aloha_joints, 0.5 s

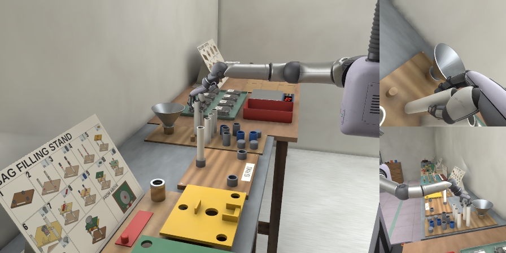R joints 74 45 110 63 -118 -58 24, 668 -285 123, 0 0 -100, 100 -8 0, 19, tips 13 22 104, 20 52 105, 5 54 105, -8 34 53. Torso joints 764. Base. Camera 262 1096 617, 28 -89 -37, -95 -30 -1
[1.284, 0.791, 1.923, 1.101, -2.064, -1.004, 0.415, 0.23, 0.013, 0.022, 0.104, 0.020, 0.052, 0.105, 0.005, 0.054, 0.105, -0.008, 0.034, 0.053, 0.764, 0.000, 0.000, 0.000]

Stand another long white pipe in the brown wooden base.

[1.336, 0.798, 1.918, 1.111, -2.042, -1.050, 0.408, 0.05, 0.014, 0.036, 0.101, 0.019, 0.044, 0.103, 0.005, 0.047, 0.102, -0.008, 0.034, 0.050, 0.764, 0.000, 0.000, 0.000]
